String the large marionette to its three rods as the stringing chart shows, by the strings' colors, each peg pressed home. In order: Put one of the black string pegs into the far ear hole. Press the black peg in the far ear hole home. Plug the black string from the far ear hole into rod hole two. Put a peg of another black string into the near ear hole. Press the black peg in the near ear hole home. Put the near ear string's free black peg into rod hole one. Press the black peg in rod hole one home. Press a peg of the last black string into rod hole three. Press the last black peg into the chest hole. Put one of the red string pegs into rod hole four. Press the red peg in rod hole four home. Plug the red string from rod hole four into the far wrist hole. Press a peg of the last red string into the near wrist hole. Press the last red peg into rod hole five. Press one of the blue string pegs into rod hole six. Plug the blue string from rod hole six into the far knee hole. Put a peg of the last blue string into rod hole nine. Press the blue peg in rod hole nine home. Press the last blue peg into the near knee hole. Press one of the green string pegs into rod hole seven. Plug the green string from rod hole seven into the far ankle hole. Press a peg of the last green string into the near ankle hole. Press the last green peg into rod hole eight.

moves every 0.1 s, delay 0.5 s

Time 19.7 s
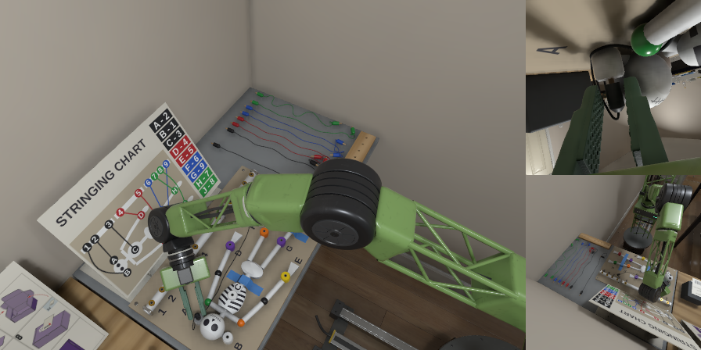C553 R460733318528552420594500533021e533635340

R497477520508492503500
R501477513513488506500
R506480503516485508500
R509486494516484509500
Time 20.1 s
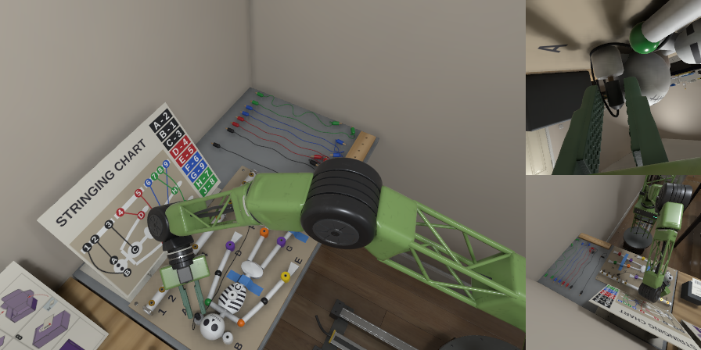C553 R460732320529553420594500534021e533634341

R509492492514486509500
R506496492510490506500
R504498495506494504500
R501501498503497502500
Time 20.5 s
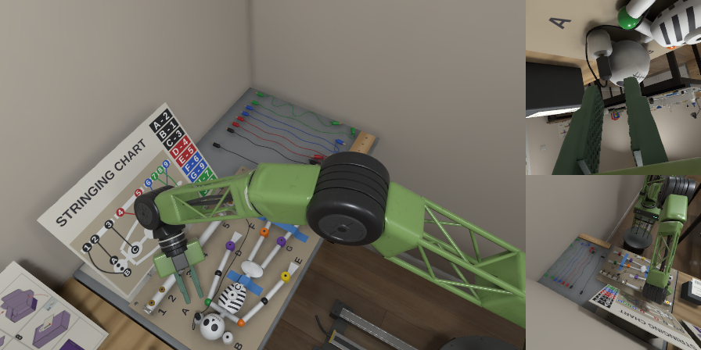C553 R460722325535568436587500549021e536626336

hold
hold
hold
R501500501
